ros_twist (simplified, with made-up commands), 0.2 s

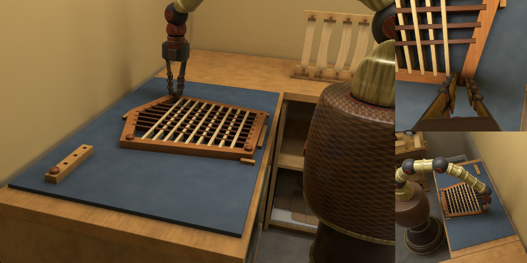R 710 -213 61, 0 -1 -100, 100 7 0, 21. Base. Camera 181 1062 537, 29 -86 -42, -94 -34 4

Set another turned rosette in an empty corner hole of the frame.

twist: {linear: {x: 0.000, y: 0.000, z: -0.002}, angular: {x: 0.00, y: 0.00, z: 0.00}}
gripper: {position: 0.033}
cmd_vel: {linear: {x: 0.000, y: 0.000}, angular: {z: 0.00}}
